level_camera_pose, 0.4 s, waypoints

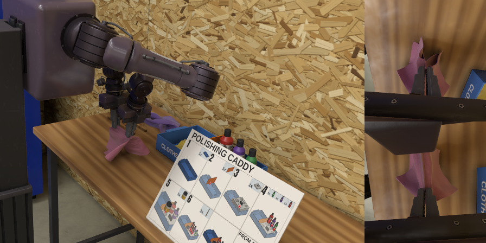R -128 727 1568, -16 96 21, 78 0 62, 2. L -185 728 1639, 6 100 -7, 78 -1 62, 3. Base. Camera 846, 3 39 92, 100 -8 0
R468682642484596521578500562002 L454682660506600493578499562003 B500500500

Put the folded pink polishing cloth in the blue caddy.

R474666643492597521579493561003 L460666661514599492579494560001
